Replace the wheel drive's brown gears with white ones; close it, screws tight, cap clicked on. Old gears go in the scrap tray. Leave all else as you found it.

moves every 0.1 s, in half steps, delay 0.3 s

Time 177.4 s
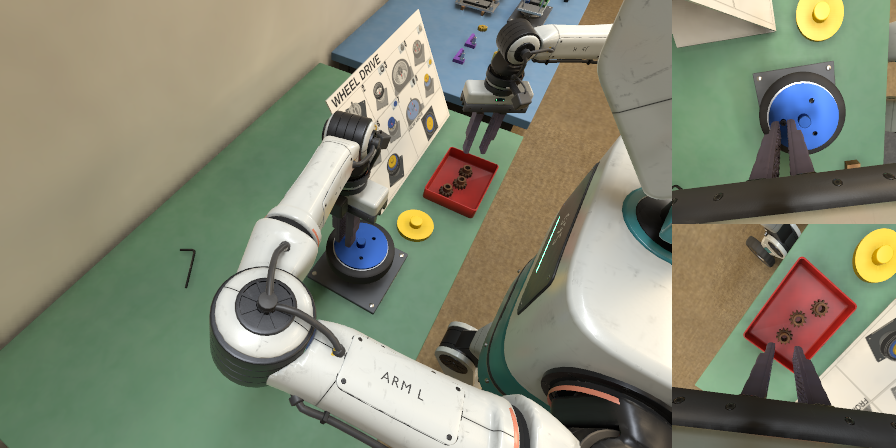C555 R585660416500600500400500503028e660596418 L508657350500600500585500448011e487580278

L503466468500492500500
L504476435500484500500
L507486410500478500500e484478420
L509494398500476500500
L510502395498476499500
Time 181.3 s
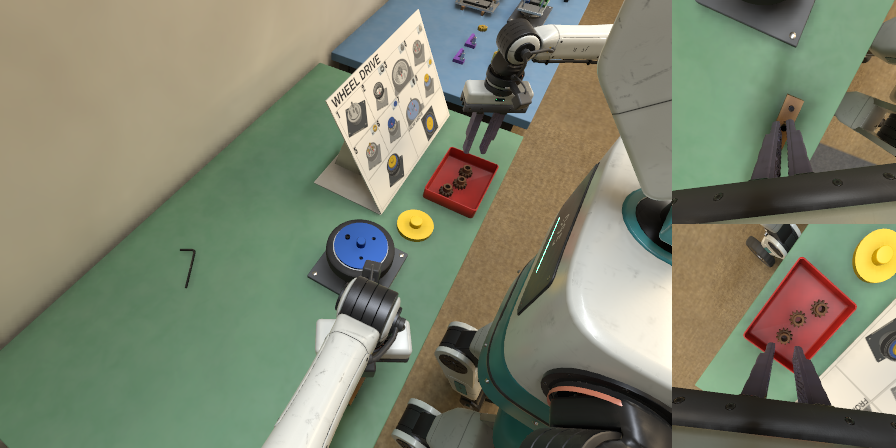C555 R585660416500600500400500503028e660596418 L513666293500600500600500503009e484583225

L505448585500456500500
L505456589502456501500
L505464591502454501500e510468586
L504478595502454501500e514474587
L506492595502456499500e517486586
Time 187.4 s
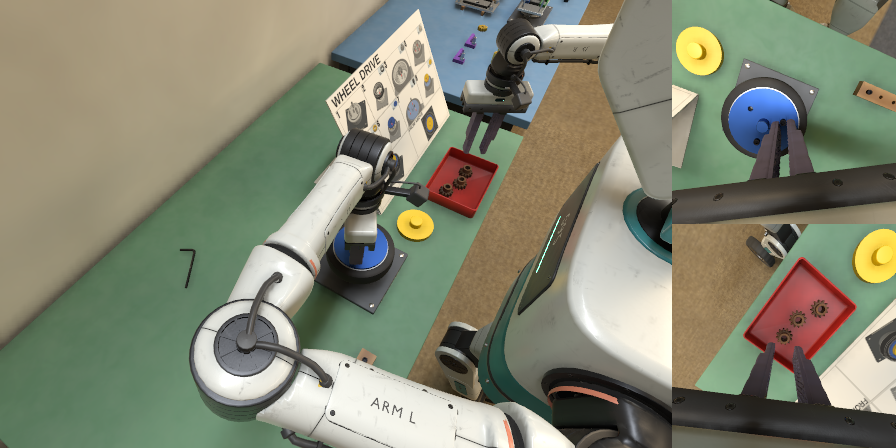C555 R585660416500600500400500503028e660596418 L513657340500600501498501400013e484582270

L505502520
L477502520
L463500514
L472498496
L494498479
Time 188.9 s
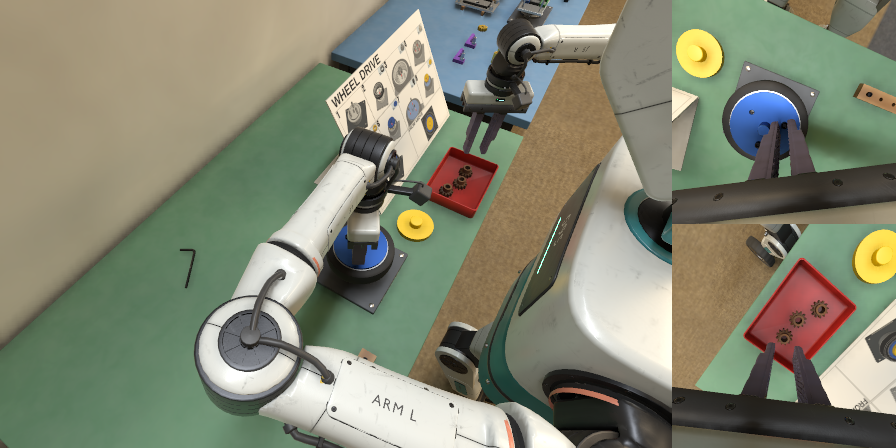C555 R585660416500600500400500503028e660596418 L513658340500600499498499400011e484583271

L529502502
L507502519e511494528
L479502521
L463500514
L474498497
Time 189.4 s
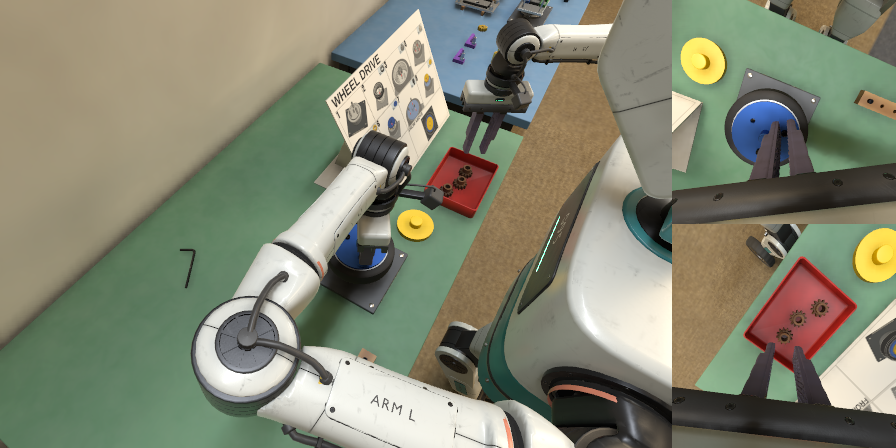C555 R585660416500600500400500503028e660596418 L517658340500600500498500400012e485582274

L495498480
L521500479
L536500485
L528502504
L506502521
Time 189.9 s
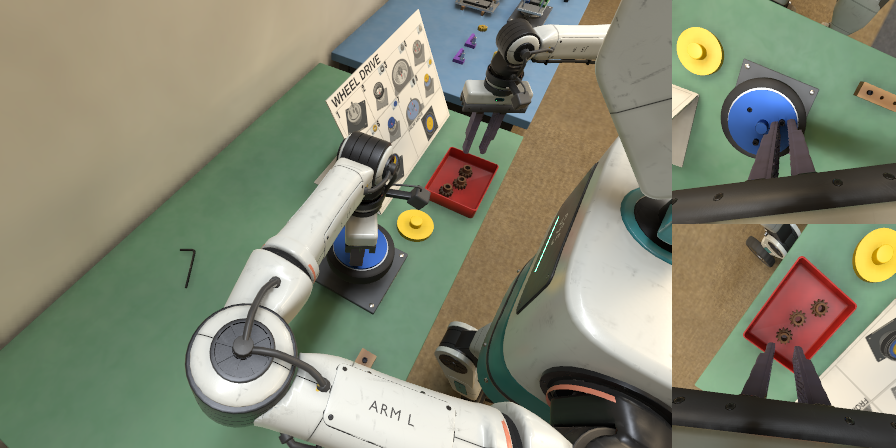C555 R585660416500600500400500503028e660597418 L514657340500600502498502400013e484582270

L479500521
L462500516
L471500506
L492498498
L501498496
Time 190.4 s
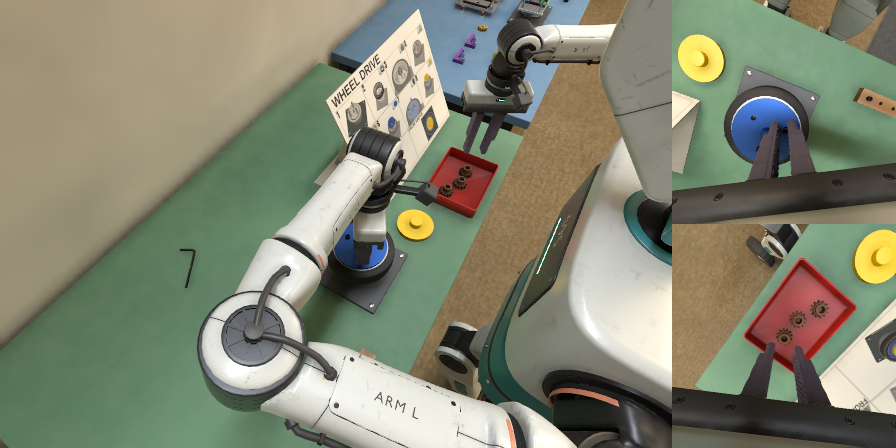C555 R585660415500600500400500503028e660597418 L514658340500600498498498400013e485583273

hold
hold
hold
L500500492
L503500482
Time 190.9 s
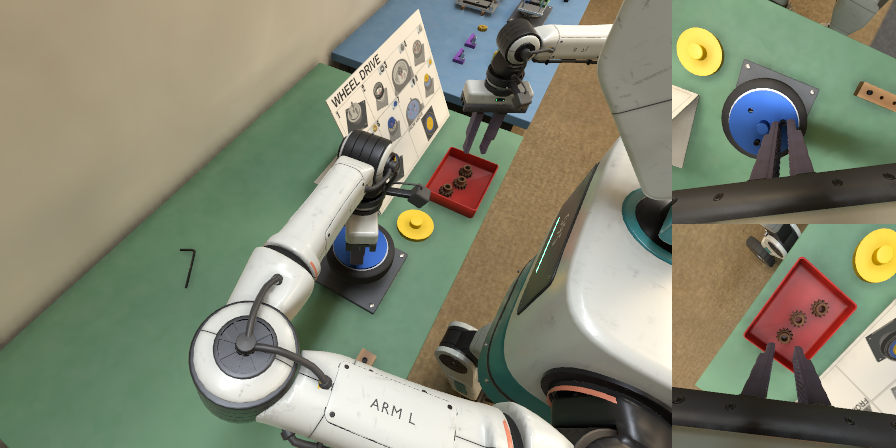C555 R585660416500600500400500503028e660597418 L513657340500600500497500400011e484583271

L520500483
L536500485
L527502501
L507502519
L479502521
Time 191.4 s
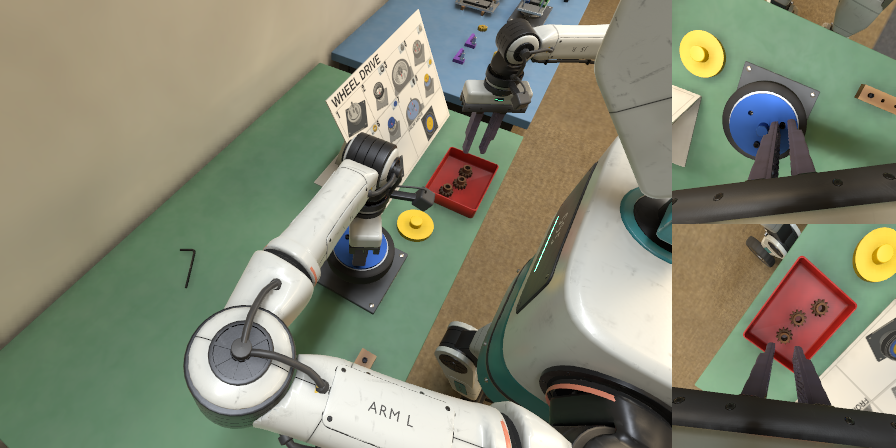C555 R585660416500600500400500503028e660597418 L516657340499600502498502400013e484582270

L463502514
L472500496
L495498480
L521500479
L536500485
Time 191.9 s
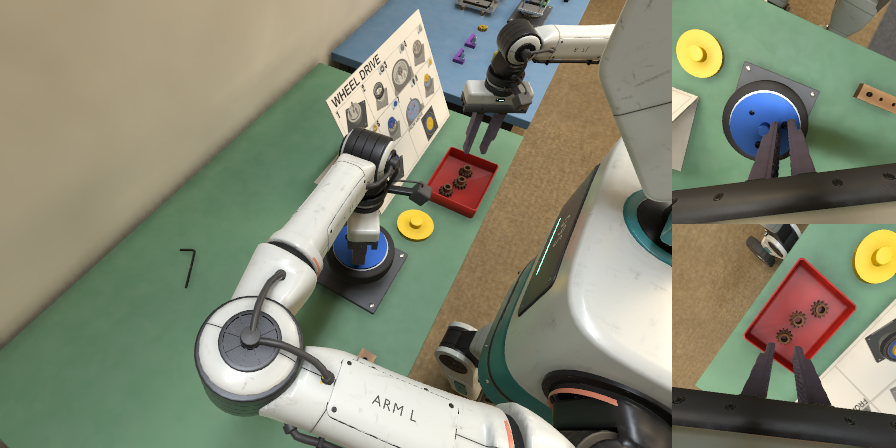C555 R585660415500600500400500503028e660597418 L513658340500600500498500400011e484583271

L529502502
L507502519e510496530
L479500521
L464498517
L473498507
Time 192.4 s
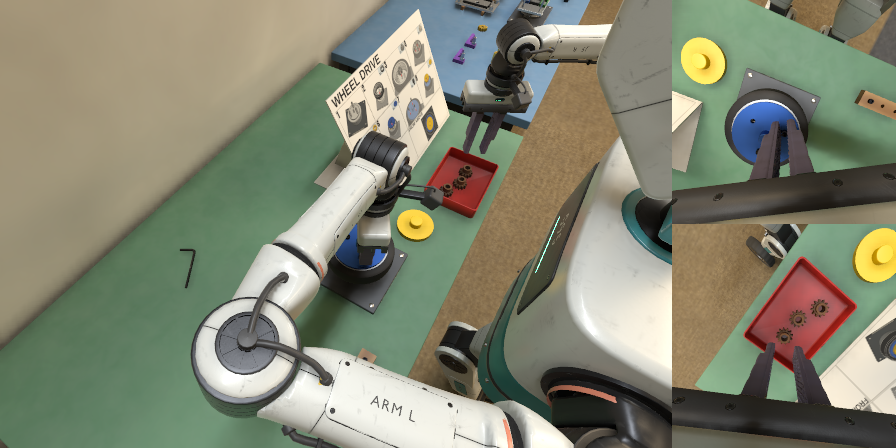C555 R585660416500600500400500503028e660596418 L517658340500600500498500400012e485582273

L492498498
L499498498
hold
L500500500
hold
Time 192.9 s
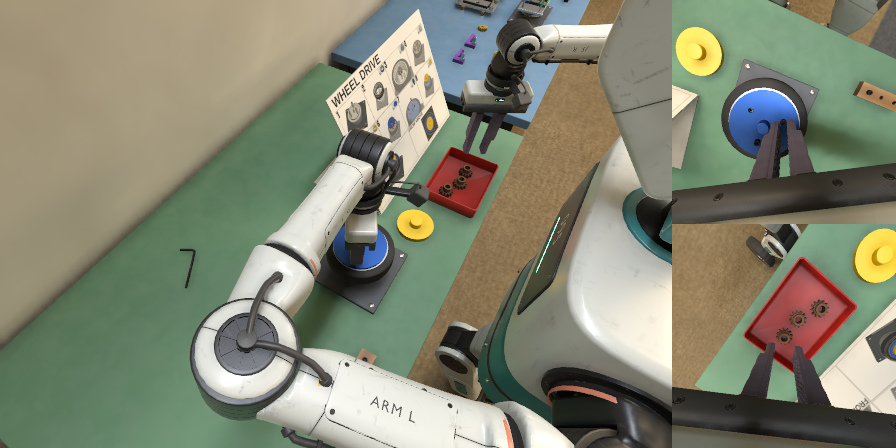C555 R585660416500600500400500503028e660596418 L513657340500600500497500400011e484583271

L500498500
L500482500
L500466494500498500511
L503466470500490500500
L505476441500480500500
L508488417500474500500
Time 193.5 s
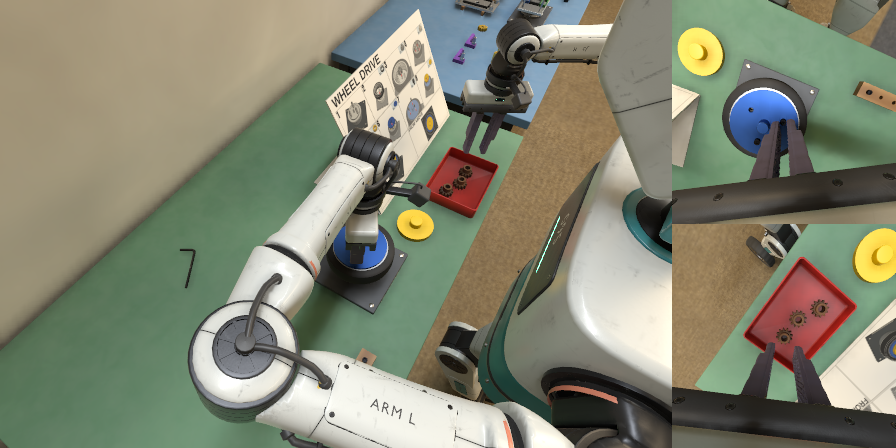C555 R585660416500600500400500503028e660596418 L513655340500600500498500400011e484581270

L510502403498470499500
L508520402498468499500e494502415
L508540409499468498500e497512418
L508554417499470498500
L506562423498472499500
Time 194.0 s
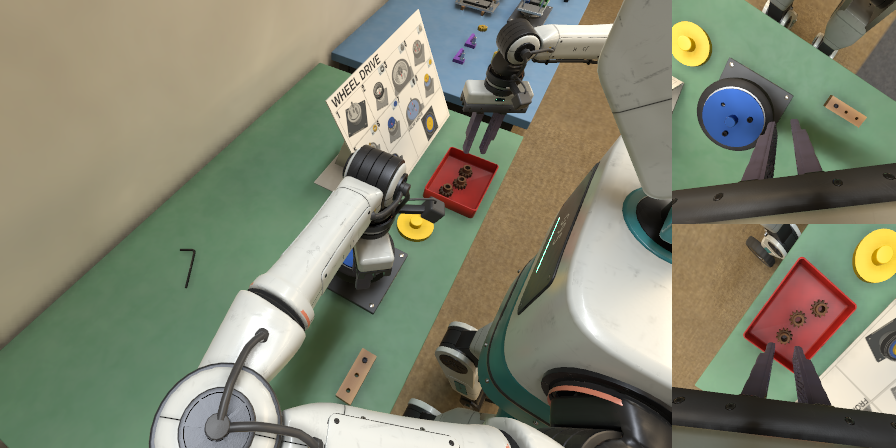C555 R585660416500600500400500503028e660596418 L515651320499600501520501402022e481579250

L506560435498476499500
L506550452500480500500
L503530474
L500510492498498499500
hold
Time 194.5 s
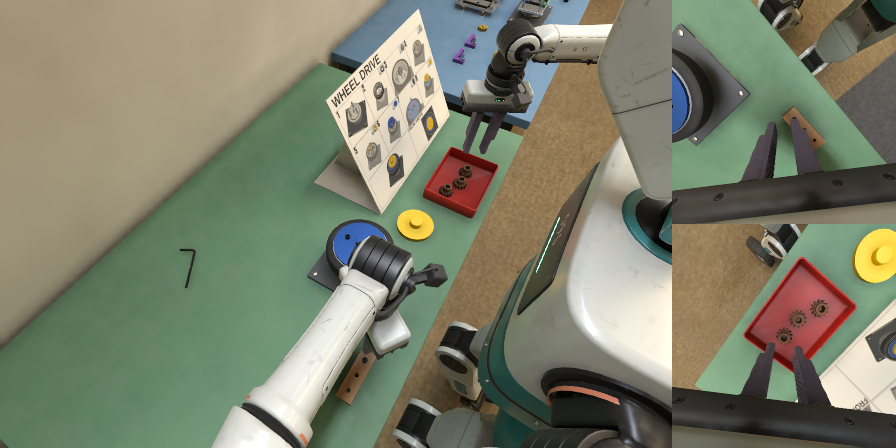C555 R585660416500600500400500503028e660596418 L516666299500600501545500411022e482587232

hold
L500518500500500500496
L498536499
L498536499
L500524500
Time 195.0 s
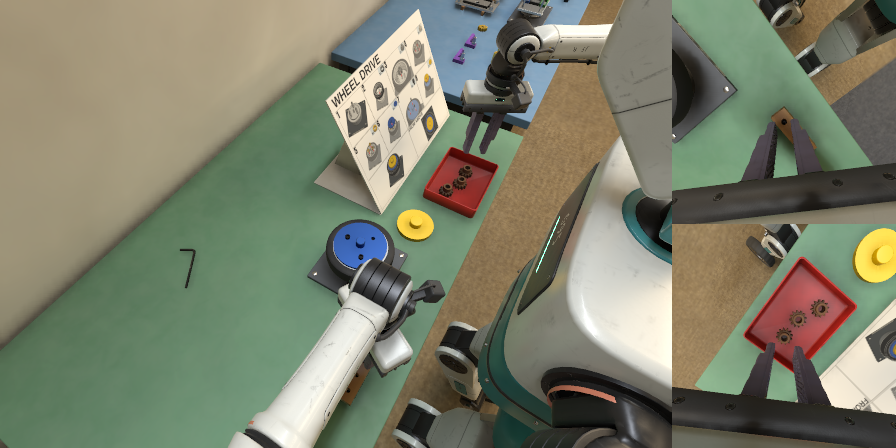C555 R585660416500600500400500503028e660596418 L517669297500600500548500412022e482589232

L500512500
L500504500
hold
L500500500500500500482
hold
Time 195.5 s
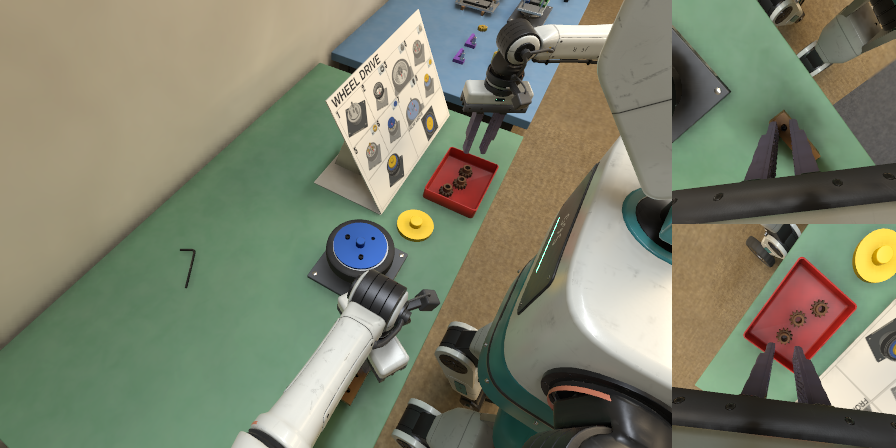C555 R585660416500600500400500503028e660596418 L516676297500600500548500412018e481592232

hold
hold
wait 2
L500484500
L499466502
L501446511500494500500e502466507
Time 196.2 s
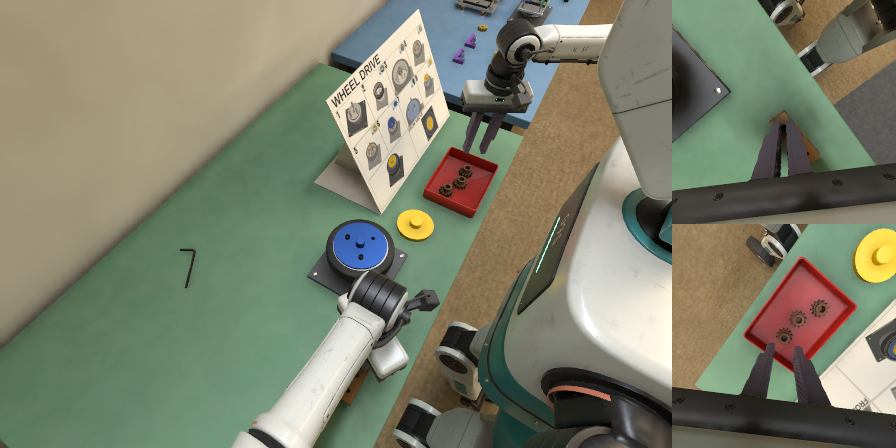C555 R585660416500600500400500503028e660596418 L516676297500600500548500412009e481592232

L503432524500484500500e502456523
L504426549500472500500
L508428573500460500500
L509434584498456499500
L509442590500458500500
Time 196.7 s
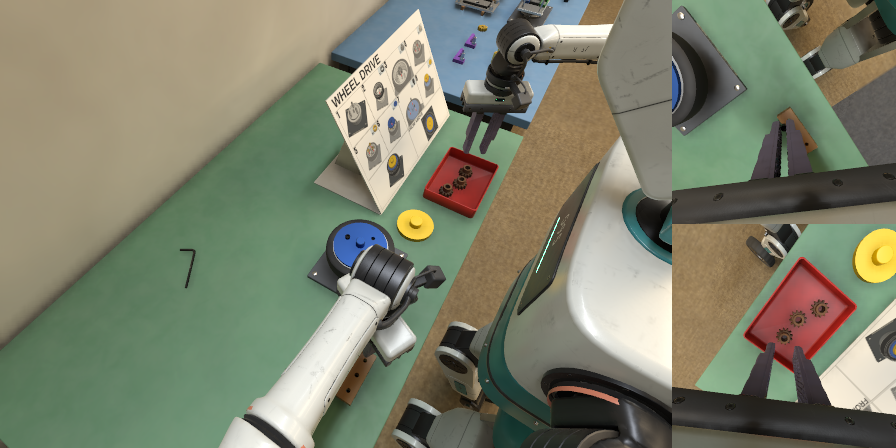C555 R585660416500600500400500503028e660596418 L517661303500600501558501419009e481583237

L509460598502456501500e515466592
L510478603502454501500e520474595
L510492607502456501500e524488597
L510502607502458501500e528496591
L509512592502462501500
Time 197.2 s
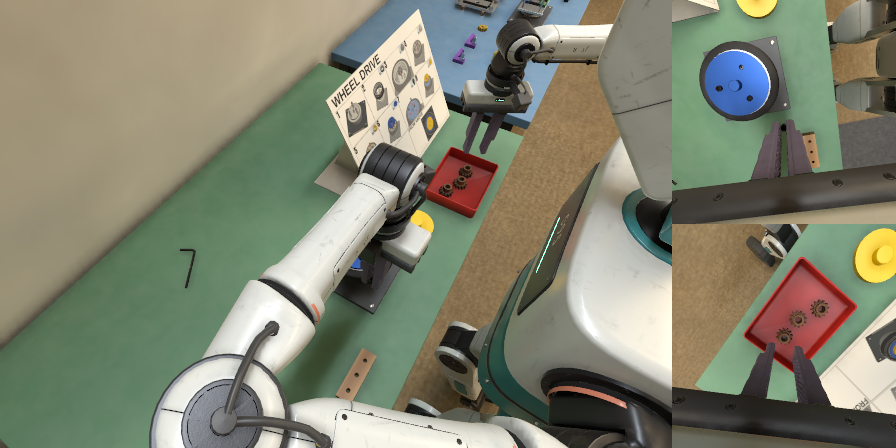C555 R585660416500600500400500503028e660596418 L520647329500600499587500451009e484573263

L505516574504470501500
L502512542504484501500
L499506512502494501500
hold
hold
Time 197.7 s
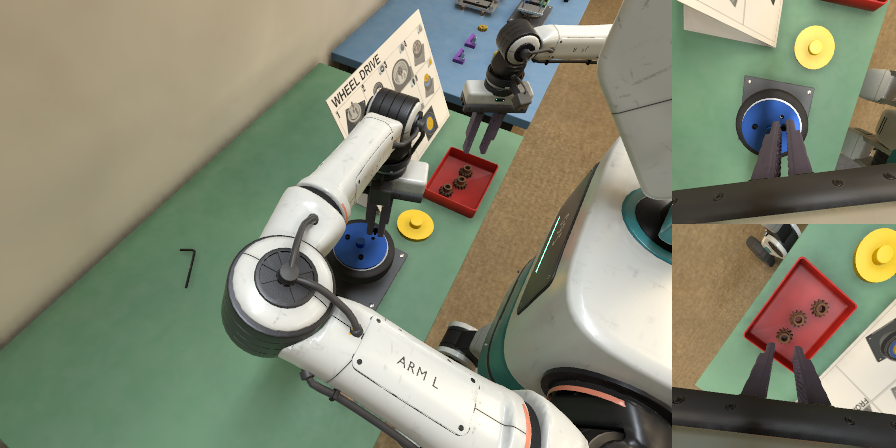C555 R585660416500600500400500503028e660597418 L522649351500600499598500480009e491574283

hold
L500500500
L500510500
L500526500
L498532499
L498522499
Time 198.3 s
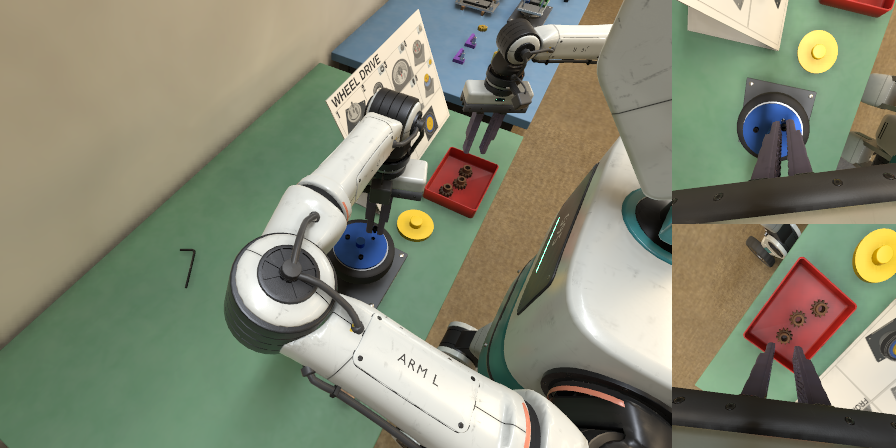C555 R585660416500600500400500503028e660597418 L522650351500600500598500481009e491574283

L500514500
L500512500
L500510500
hold
hold
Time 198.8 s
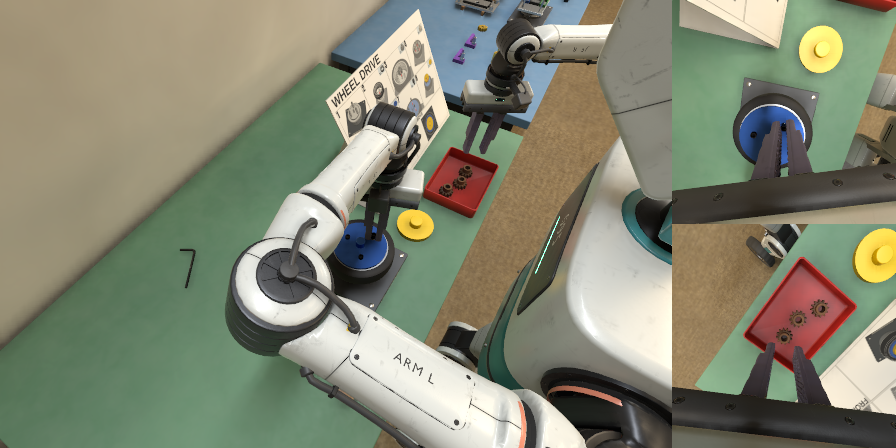C555 R585660416500600500400500503028e660597418 L522656351500600500598500481009e490577284

L498502499500546500500
L498502499500590500500
L500502500500604500500
L500502500500606500500
L500502500500606500500e498508499
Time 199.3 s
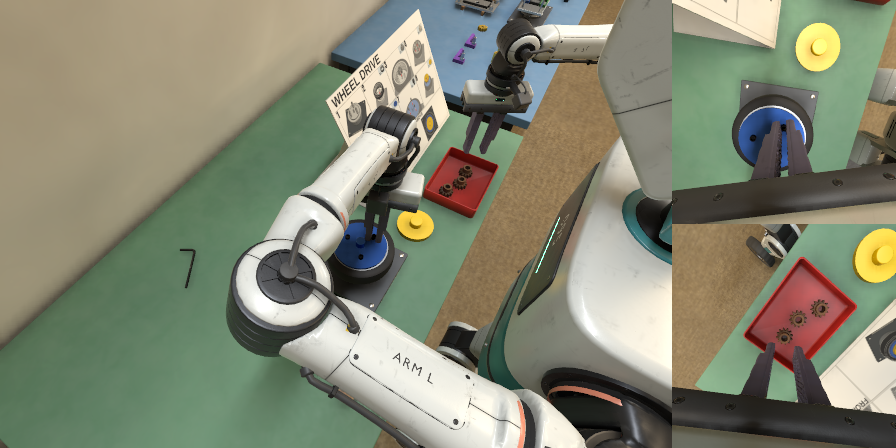C555 R585660416500600500400500503028e660597418 L522656351500600500591500458009e490579284

L500502500500606500500
L500502500500606500500
L500502500500606500500
L500502500500608500500
L500502500500608500500
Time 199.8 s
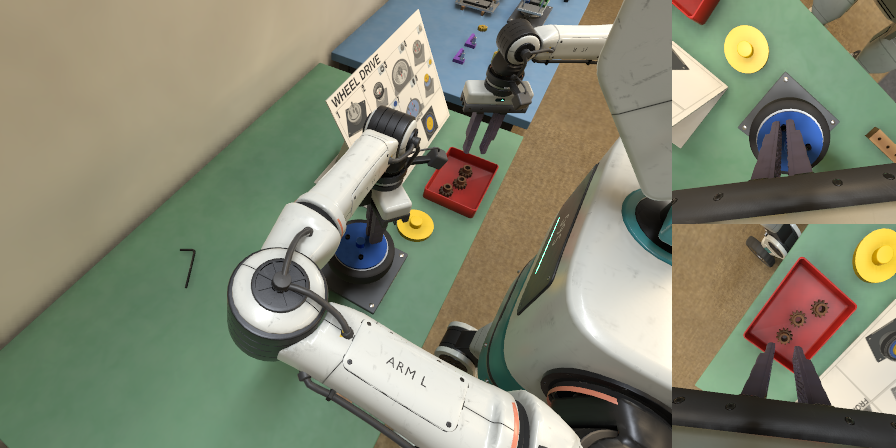C555 R585660416500600500400500503028e660597418 L522656351500600500512500401009e489582284

L500502500500606500500
L500502500500598500510
L500502500500560500500e501498502
L500502500500520500500
L496504507
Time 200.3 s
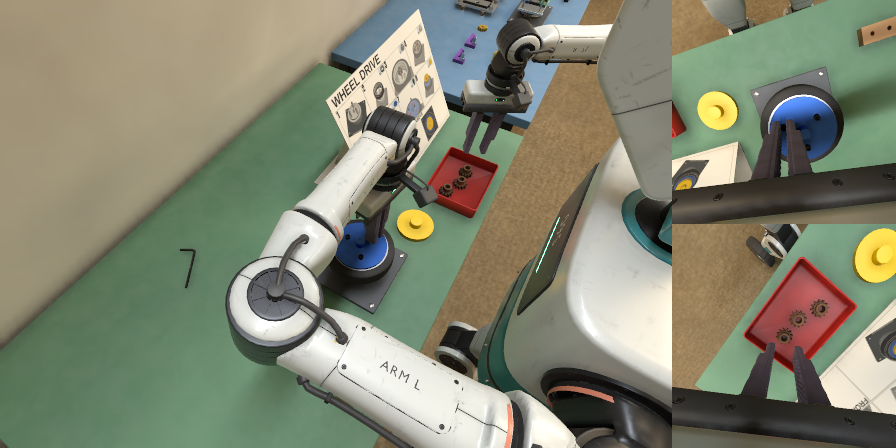C555 R585660416500600500400500503028e660597418 L522656351500600500422500437009e488586284

L492502512
L495500509500500500492
hold
hold
hold
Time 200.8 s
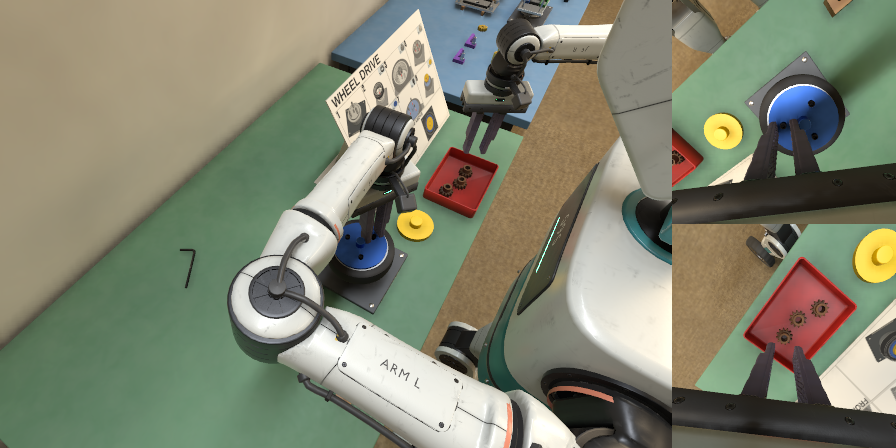C555 R585660416500600500400500503028e660597418 L521657353500600500412500452019e489585285

hold
hold
hold
L498500477
L501500461
L512502479
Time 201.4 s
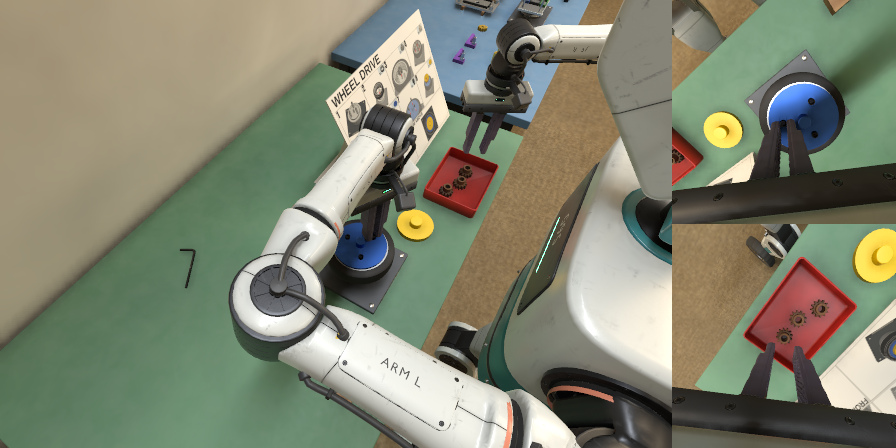C555 R585660416500600500400500503028e660597418 L521657353500600500412500452011e489585285

L521502506
L512502531498500501500
L497500539
L484498520
L477498493
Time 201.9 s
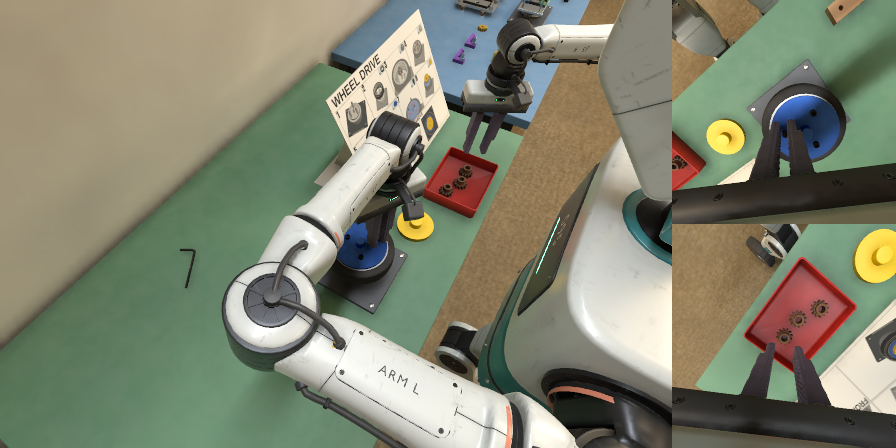C555 R585660415500600500400500503028e660597418 L523657350499600500413499452013e489585285

L489500468
L502500459
L517502478
L522502509
L512502531
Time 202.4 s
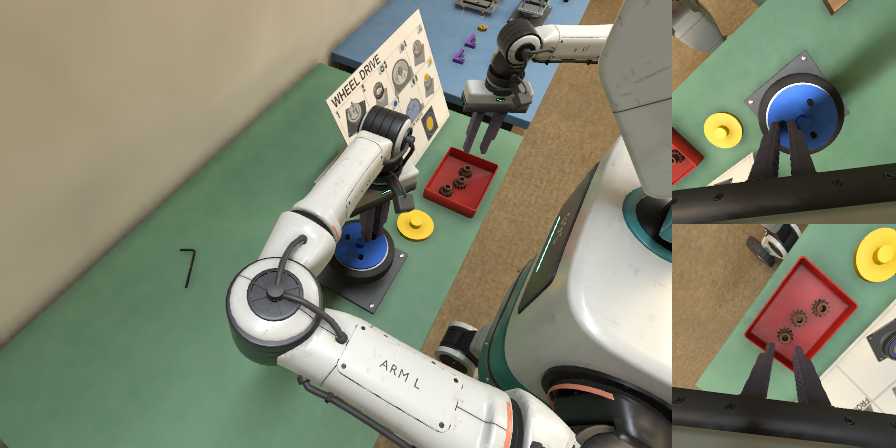C555 R586660416500600500400500503028e660597418 L522657351501600502412502453013e487586281

L497500541
L484500520
L477500493
R502500501 L488500469
R499498498 L502500459
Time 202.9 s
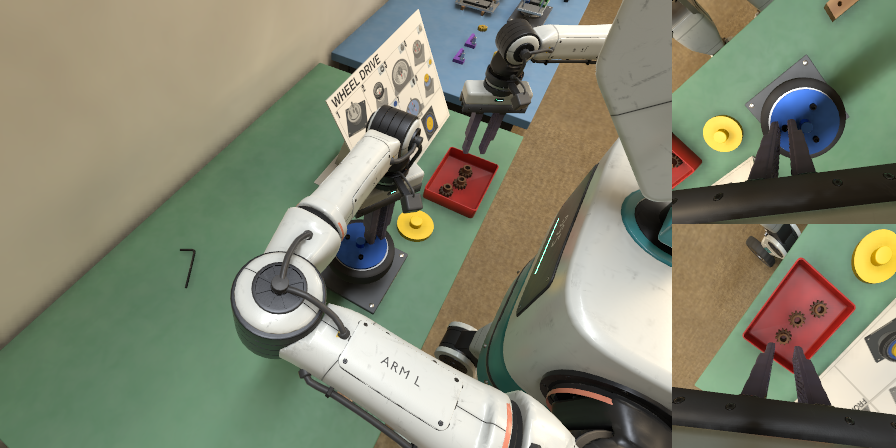C555 R585660415500600500400500503028e660597418 L521657353499600499412498452012e489586286

R497498497 L517502478
L522502509
L512502531
R501502502 L497500539
L484500520
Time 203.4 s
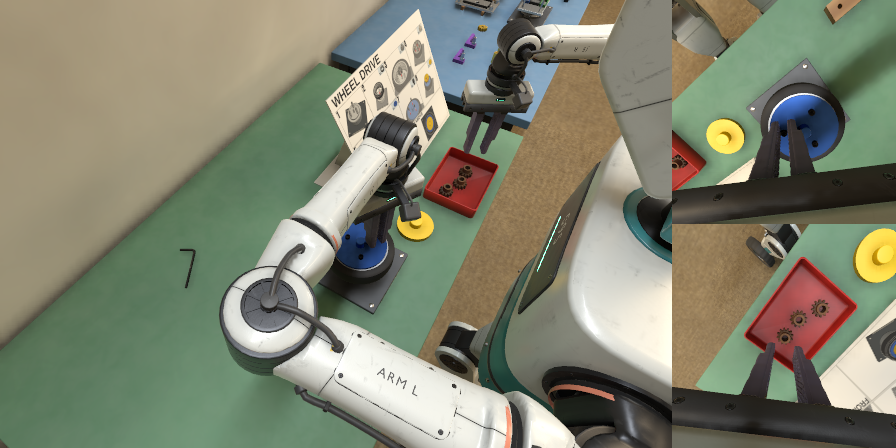C555 R585660415500600500400500503028e660597418 L523657349500600501412500452011e488586283

R504502501 L478500491
L488500469
R499498498 L502500459
L517502478
L522502509
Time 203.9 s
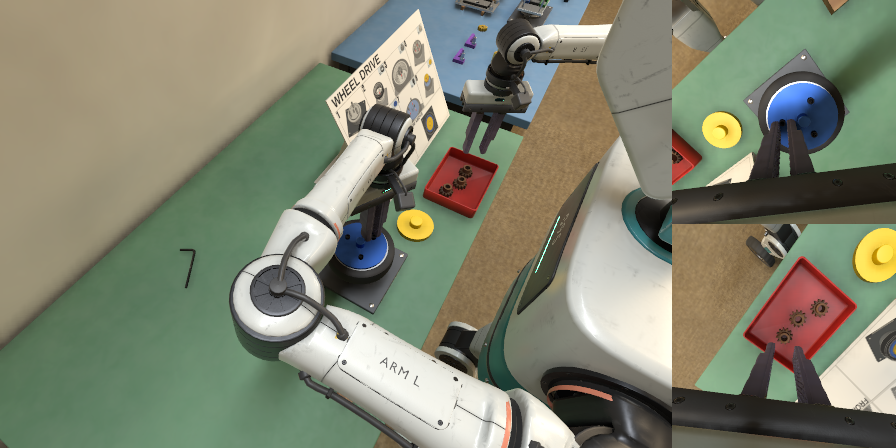C555 R586660416500600500400500503028e661596417 L521657352501600501412501452013e488587282

L509500532
L497500541
R501502502 L484500520e500498500
R501502502 L478500491e488494476
R502500501 L488500469
